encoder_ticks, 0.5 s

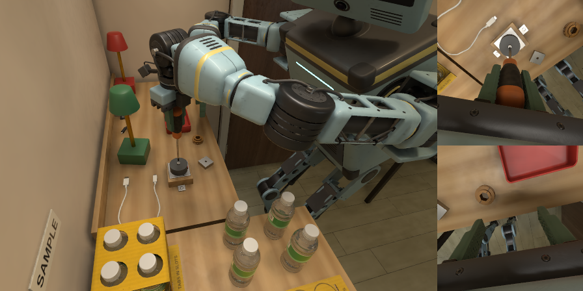R joints 111 56 -87 123 -93 90 -107, 419 -241 121, 0 0 -100, -11 -99 0, 78. L joints 125 1 -89 64 98 -95 4, 554 -34 223, 0 -1 -100, -87 -50 0, 29. Torso joints 414. Base. Camera 651 497 631, -30 -68 -67, -94 34 7
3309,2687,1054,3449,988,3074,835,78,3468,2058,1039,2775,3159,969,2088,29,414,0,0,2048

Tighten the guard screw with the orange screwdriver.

3309,2687,1054,3449,988,3075,835,78,3477,2060,1009,2777,3182,991,2650,0,414,0,0,2048
